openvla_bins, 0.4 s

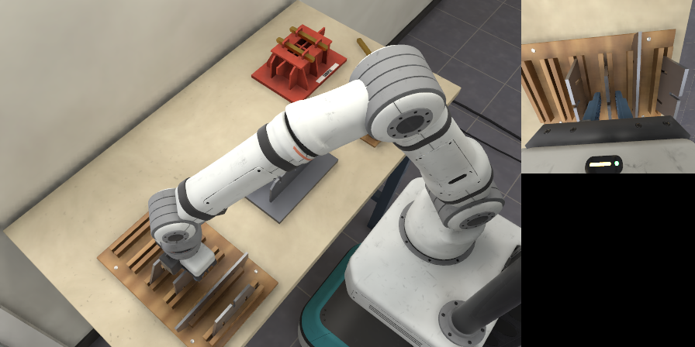R -134 185 907, 0 54 84, 76 55 -35, 26. Camera 928, 0 -53 -85

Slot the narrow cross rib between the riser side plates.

129 128 129 128 128 128 0
